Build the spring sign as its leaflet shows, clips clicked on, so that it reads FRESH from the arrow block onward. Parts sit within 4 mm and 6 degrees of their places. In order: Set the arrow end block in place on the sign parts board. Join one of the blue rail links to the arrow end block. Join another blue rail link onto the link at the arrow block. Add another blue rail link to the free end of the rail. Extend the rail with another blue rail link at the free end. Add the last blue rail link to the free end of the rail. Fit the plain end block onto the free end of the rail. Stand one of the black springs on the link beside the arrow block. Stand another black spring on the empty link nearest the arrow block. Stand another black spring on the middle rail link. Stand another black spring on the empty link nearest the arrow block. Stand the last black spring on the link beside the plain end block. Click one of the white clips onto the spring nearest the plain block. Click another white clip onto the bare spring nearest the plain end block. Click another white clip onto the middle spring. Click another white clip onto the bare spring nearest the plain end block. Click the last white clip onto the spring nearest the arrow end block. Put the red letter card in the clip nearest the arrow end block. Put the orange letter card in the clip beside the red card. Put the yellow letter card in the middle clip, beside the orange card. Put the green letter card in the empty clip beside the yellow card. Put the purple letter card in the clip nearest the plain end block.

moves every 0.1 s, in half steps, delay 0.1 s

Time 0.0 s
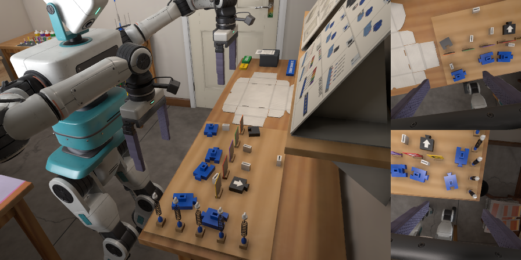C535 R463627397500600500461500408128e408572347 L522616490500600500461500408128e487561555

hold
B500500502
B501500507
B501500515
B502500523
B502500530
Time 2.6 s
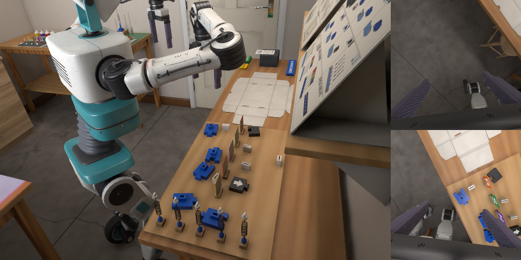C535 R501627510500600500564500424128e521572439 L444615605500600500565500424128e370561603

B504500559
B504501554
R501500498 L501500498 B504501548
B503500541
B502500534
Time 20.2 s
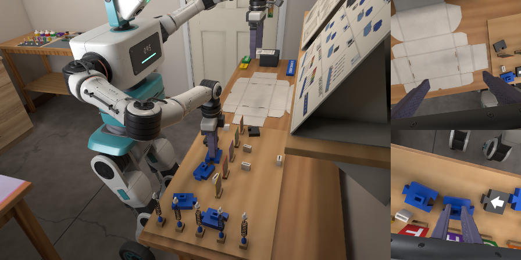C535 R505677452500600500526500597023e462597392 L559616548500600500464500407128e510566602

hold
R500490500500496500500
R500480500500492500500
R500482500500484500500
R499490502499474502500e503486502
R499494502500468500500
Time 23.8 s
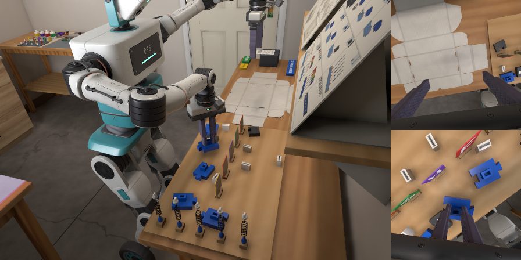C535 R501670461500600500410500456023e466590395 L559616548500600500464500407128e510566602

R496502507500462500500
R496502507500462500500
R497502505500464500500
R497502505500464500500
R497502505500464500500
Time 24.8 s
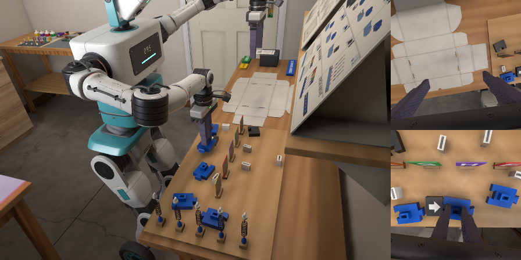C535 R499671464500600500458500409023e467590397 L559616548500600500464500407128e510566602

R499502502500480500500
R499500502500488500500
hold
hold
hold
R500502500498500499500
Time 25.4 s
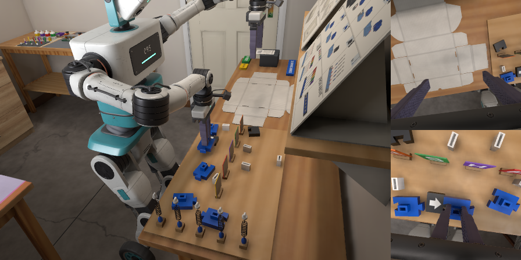C535 R499671464500600500467500406023e467591397 L559616548500600500464500407128e510566602

R500506500499500497500
R500510500
R500514500
R500516500
R500518500
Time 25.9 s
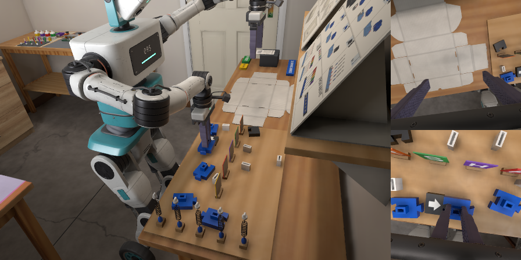C535 R499674464501600500467500406023e468592397 L559616548500600500464500407128e510566602

R502514501
R501510503
R501504503498500499500
hold
hold
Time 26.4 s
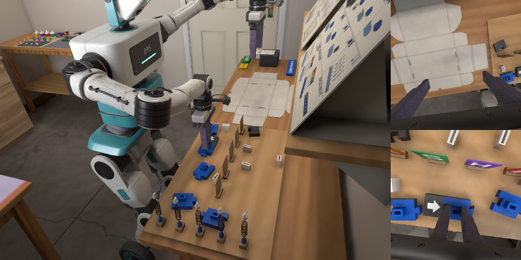C535 R499676465501600499467500406023e468593398 L559616548500600500464500407128e510566602

R500504500500500500515
hold
hold
hold
hold
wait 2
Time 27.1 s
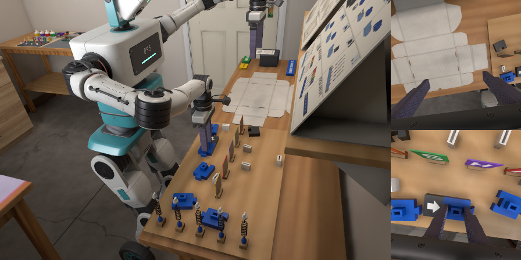C535 R499677465501600499467500406038e468593398 L559616548500600500464500407128e510566602

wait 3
R500484500500502500500e499484497
R498466495500504500500
R497458473500508500500
R495460447502512501500
R490474423501516503500
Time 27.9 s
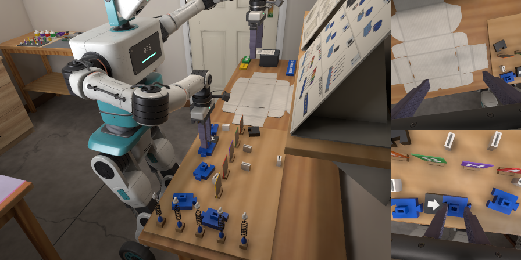C535 R498670460502600499463500407038e464588393 L559616548500600500464500407128e510565602

R488490406501518503500
R488502406500516500500
R491510414500514500500
R493510434499512502500
R495506456499508502500
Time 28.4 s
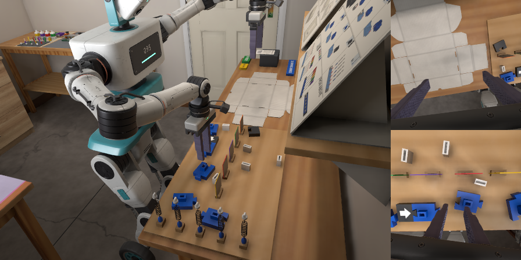C535 R496669437501600500449501414038e447588379 L559616548500600500464500407128e510565602

R497504480499504502500
R498502495
hold
hold
R502512501
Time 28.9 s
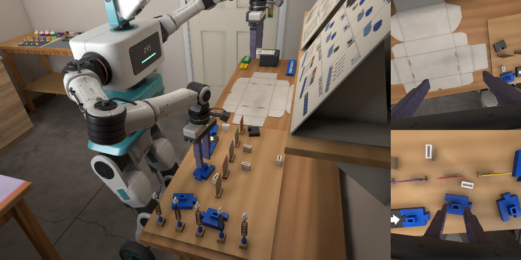C535 R495669433500600500447500415038e445588378 L559616548500600500464500407128e510565602

R502524501
R501530498
R501528498
R500520500
R499510502
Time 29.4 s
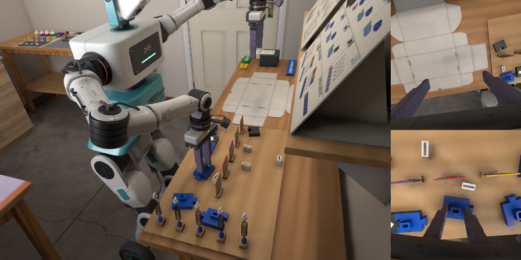C535 R495676432500600500447500415038e446592379 L559616548500600500464500407128e510565602

R499504502
Re502494501
hold
R500500500499500497462
R500500500
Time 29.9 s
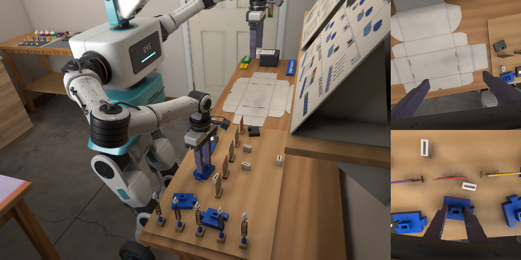C535 R495677433500600500447500415038e446591379 L559616548500600500464500407128e510565602

R500500500500500500500
hold
hold
hold
R500486500500498500500
R500474504500496500500
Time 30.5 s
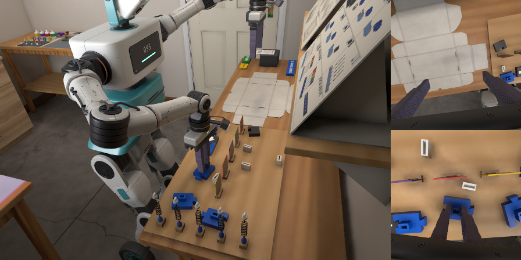C535 R495676433500600500447500415023e446591378 L559616548500600500464500407128e510565602

R497472521500490500500
R495476541500484500500
R494486556500480500500
R493498562499478502500
R494504552502482501500
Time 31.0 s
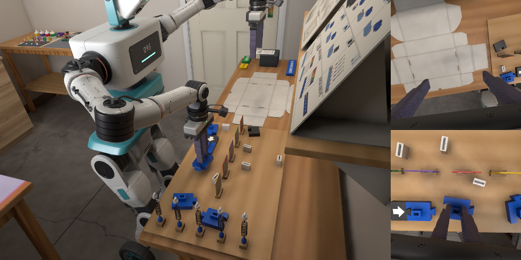C535 R494671442501600499459500409023e453589383 L559616548500600500464500407128e510565602

R497504535502488501500
R497500517
R500500504500498500500
hold
R500500500
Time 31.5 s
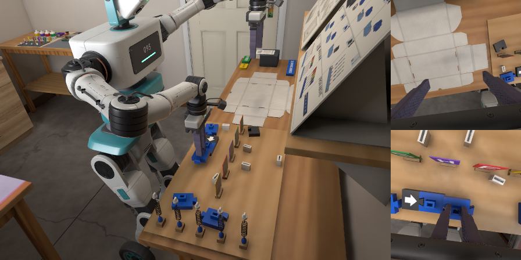C535 R493671449500600500467500406023e456590385 L559616548500600500464500407128e510565602

hold
R500502500499500497500
R498504499498502495500
R498508499
R500512500
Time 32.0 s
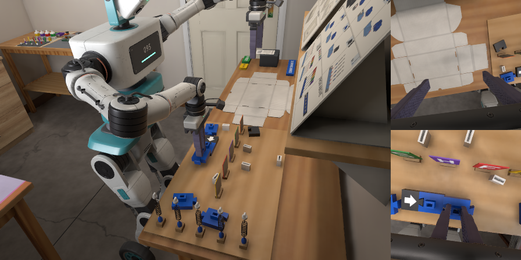C535 R493672449502600499466500406023e456590385 L559616548500600500464500407128e510565602

R500518500
R500518500
R501514503
R501510503
hold
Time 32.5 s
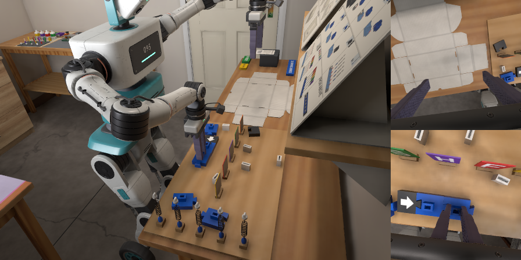C535 R493676449502600499466500406023e456592386 L559616548500600500464500407128e510565602

hold
R500502500500500500515
hold
hold
hold
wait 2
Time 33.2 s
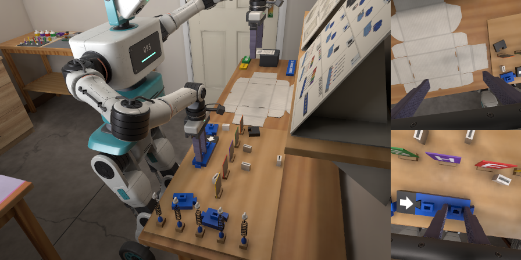C535 R493677449502600499466500406038e456592386 L559616548500600500464500407128e510565602

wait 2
R501484503
R502470505500498500500e505476503
R504460521500496500500
R509458542500494500500
R517468564500494500500
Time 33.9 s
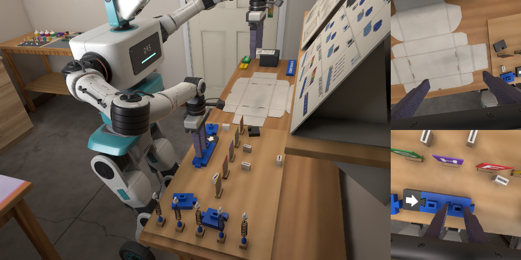C535 R494670453502600499468500405038e460588389 L559616548500600500464500407128e510565602

R520482582499494502500
R521496590501492503500
R522504592502492501500
R523508591502494501500
R523508591500494500500
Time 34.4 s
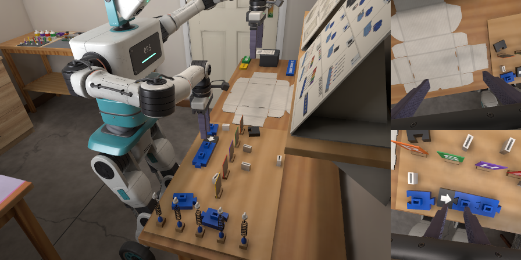C535 R499667476501600499474500403038e475589409 L559616548500600500464500407128e510565602

R521508585501492498500
R517506576503494499500
R513504555502496501500
R510504535 L500500500
R505502519501498498500
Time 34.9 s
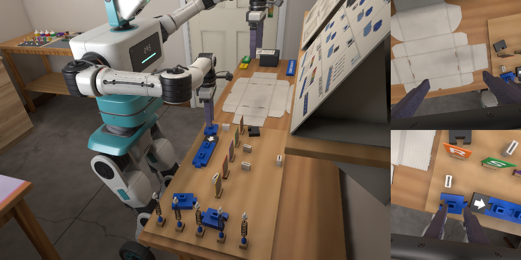C535 R504669496500600499479499402038e482591426 L559616548500600500464500407128e510565602

hold
hold
hold
R501512498
R500526496
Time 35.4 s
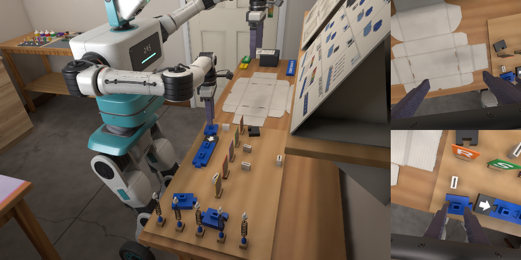C535 R504669498501600500480500402038e482591427 L559616548500600500464500407128e510565602

R499530497
R500528500
R500520500
R500512500
hold
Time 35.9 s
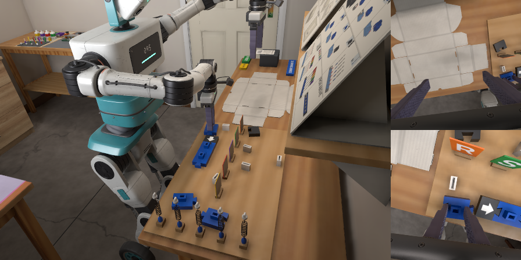C535 R504676497501600500480500402038e482595427 L559616548500600500464500407128e510565602

hold
R500500500500500500462
hold
hold
hold
hold
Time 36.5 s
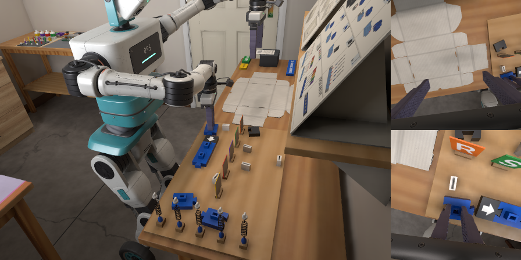C535 R504677497501600500480500402023e482595427 L559616548500600500464500407128e510565602

hold
R500482500
R498464495500502500500
R492452473500504500500
R486450447499504502500
R479464422501504503500
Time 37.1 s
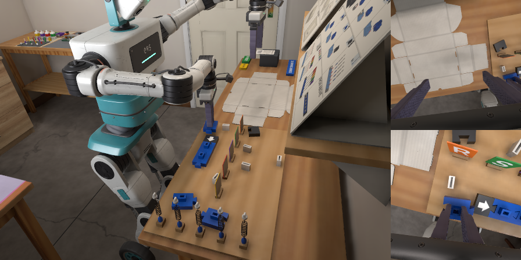C535 R503668493501600500478500402023e480590420 L559616548500600500464500407128e510565602

R475480406500506500500
R472492399500506500500
R472498399499506502500
R473500398
R473500398499504502500e431490422
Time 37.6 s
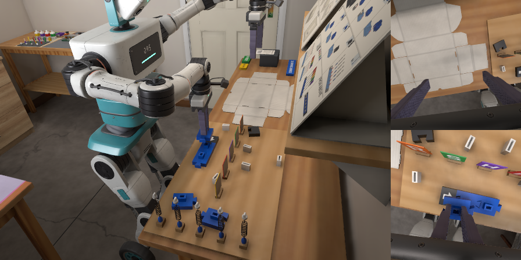C535 R496664466501600501473501404023e465587395 L559616548500600500464500407128e510566602

R472500399499506502500
R473502400497506501500
R475514406497506501500
R479522419499506502500
R485530448
